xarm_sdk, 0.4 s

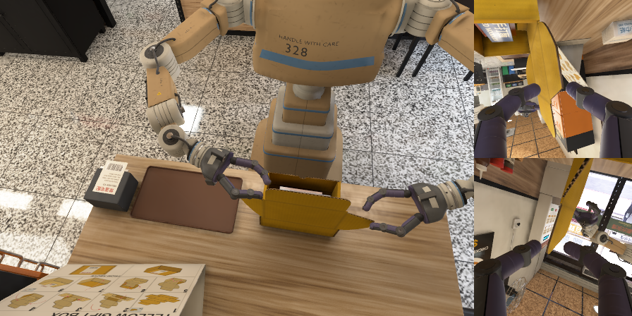R 599 -99 271, 31 94 -14, -93 27 -24, 26, tips 0 -22 145, 0 20 146. L 597 164 192, 30 -87 -39, 95 28 10, 30, tips 0 24 146, 0 -23 146. Base. Camera 874 -51 882, -48 -17 -86, -19 98 -8
right.set_servo_cartesian([599.2, -99.2, 271.2, -119.9, 73.8, -46.9])
right.set_gripper_position(173)
right.move_thumb(0.0, -22.1, 145.3)
right.move_index(0.0, 20.2, 145.7)
left.set_servo_cartesian([597.2, 164.2, 191.5, 164.9, 66.2, 92.4])
left.set_gripper_position(201)
left.move_thumb(0.0, 23.8, 145.7)
left.move_index(0.0, -22.6, 145.9)
base.move(0.0, 0.0, 0.0)

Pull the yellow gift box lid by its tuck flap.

right.set_servo_cartesian([606.7, -73.2, 267.2, -119.8, 73.1, -46.9])
right.set_gripper_position(110)
right.move_thumb(0.0, -17.9, 145.7)
right.move_index(0.0, 16.0, 146.4)
left.set_servo_cartesian([601.9, 150.5, 176.4, 164.8, 66.3, 92.3])
left.set_gripper_position(124)
left.move_thumb(0.0, 20.6, 145.2)
left.move_index(0.0, -17.8, 144.9)
